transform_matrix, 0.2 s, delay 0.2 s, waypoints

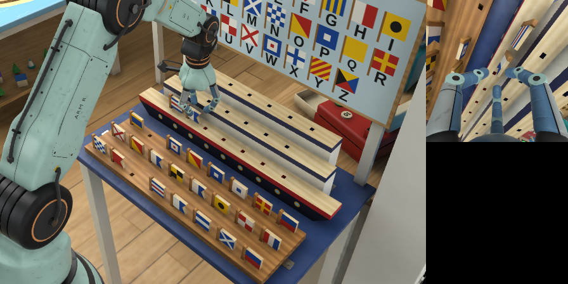R 509 109 886, 4 6 -100, 100 -1 4, 34, tips 0 -25 147, 22 13 146, -22 13 146. Base. Camera -236 -592 1733, 55 47 -69, 67 -74 2
matrix: 0.004 0.999 0.040 0.509 0.998 -0.006 0.056 0.109 0.056 0.039 -0.998 0.886; gripper: 0.034; thumb: 0.000 -0.025 0.147; index: 0.022 0.013 0.146; middle: -0.022 0.013 0.146
base: 0.000 0.000 0.000

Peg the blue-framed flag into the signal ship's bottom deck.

matrix: 0.004 0.999 0.038 0.447 0.998 -0.006 0.056 -0.006 0.056 0.037 -0.998 0.867; gripper: 0.035; thumb: 0.000 -0.025 0.146; index: 0.022 0.013 0.147
